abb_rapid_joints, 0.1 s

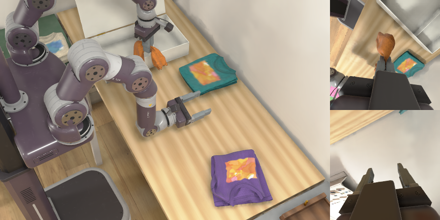R joints 5 34 84 62 -1 -91 -168, 526 -225 176, 100 -7 0, 7 98 21, 70. L joints -17 34 7 97 0 42 131, 468 63 249, 0 1 -100, 92 39 0, 7. Torso joints 780. Base. Camera -82 -970 1313, 33 54 -78, 85 -52 0
T_ROB_R: MoveAbsJ [4.8,33.8,84.4,62.4,-0.9,-90.6,-167.9], vmax, fine, tool0;
T_ROB_R: g_MoveTo 69.7;
T_ROB_L: MoveAbsJ [-17.3,34.4,6.5,97.3,-0.4,41.9,130.8], vmax, fine, tool0;
T_ROB_L: g_MoveTo 7.1;
Set_torso [780.0];
Set_base [0.0,0.0,0.0];

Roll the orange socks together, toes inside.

T_ROB_L: MoveAbsJ [-17.0,34.5,6.5,97.1,-0.4,42.1,134.5], vmax, fine, tool0;
T_ROB_L: g_MoveTo 6.0;
